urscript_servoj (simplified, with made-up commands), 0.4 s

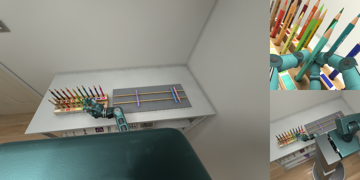R joints -109 18 70 90 -67 -3, -263 485 100, -72 69 -1, 69 72 1, 8, tips 0 -19 152, 8 4 152, -8 4 152. Torso joints 569. Base. Head 85 52. Camera 36 75 717, 5 61 -79, 100 -9 0
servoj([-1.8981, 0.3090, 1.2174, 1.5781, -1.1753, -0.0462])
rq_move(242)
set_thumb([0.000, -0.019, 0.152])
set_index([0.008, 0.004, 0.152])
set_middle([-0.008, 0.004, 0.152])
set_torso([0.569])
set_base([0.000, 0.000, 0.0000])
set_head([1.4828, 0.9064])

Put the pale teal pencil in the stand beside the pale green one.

servoj([-1.8970, 0.3081, 1.2191, 1.5759, -1.1762, -0.0425])
rq_move(243)
set_thumb([0.000, -0.029, 0.152])
set_index([0.007, 0.003, 0.154])
set_middle([-0.007, 0.004, 0.153])
set_base([0.000, 0.000, -0.0002])
set_head([1.4812, 0.9071])
